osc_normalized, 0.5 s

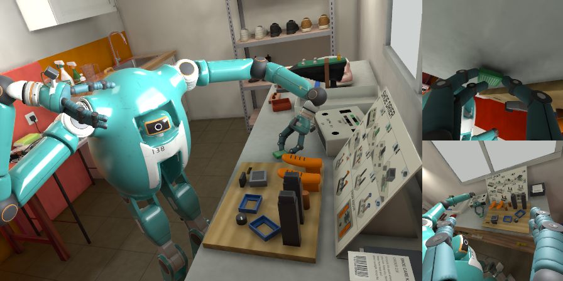R 295 -225 445, 53 76 -37, 68 -65 -34, 126, tips 0 -75 146, 12 74 147, -12 74 147. L 410 348 23, -32 -53 -79, 92 -38 -12, 30, tips 0 24 144, 12 -31 147, -12 -15 143. Base. Camera 1030 -527 644, -69 57 -44, 70 69 -20

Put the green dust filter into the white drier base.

[0.000, 0.000, 0.000, 0.000, 0.000, 0.000, -1.00, 0.000, 0.000, 0.000, 0.000, 0.000, 0.000, 0.000, 0.000, 0.000, -0.002, 0.001, 0.165, 0.000, 0.000, 0.000, 0.47, 0.000, 0.081, 0.030, 0.000, -0.065, 0.019, 0.000, -0.060, 0.021, 0.000, 0.000, 0.000]
